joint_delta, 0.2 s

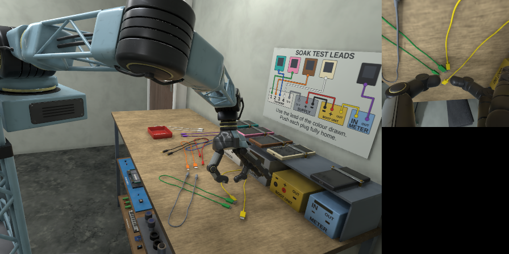R joints 87 82 69 110 -102 84 58, 497 -459 63, -17 -30 -94, 84 -55 3, 19, tips 0 -22 158, 30 124 157, 0 20 160, -30 124 157. Torso joints 621. Base. Camera -139 -821 489, 71 63 -32, 68 -73 7

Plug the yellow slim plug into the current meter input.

R493502497498490493505500t500500500i500499500m500499500r500499501 B500500500
